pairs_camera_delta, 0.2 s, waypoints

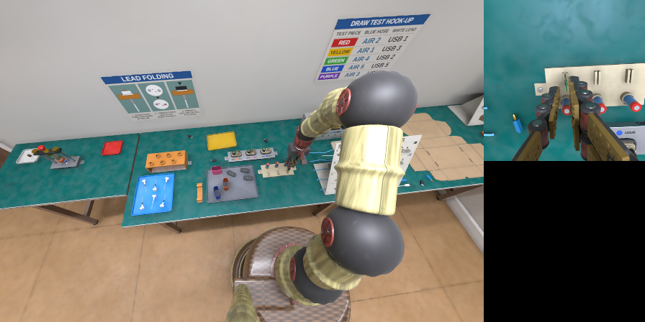R 263 20 967, 0 51 86, -99 9 -6, 12. Base. Camera 930, 0 -51 -86

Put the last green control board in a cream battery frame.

position x=-1 y=+3 z=+7 rotation rx=+0.0 ry=-0.3 rz=-0.4 | base forward=+0 left=+0 turn_left=+0.0
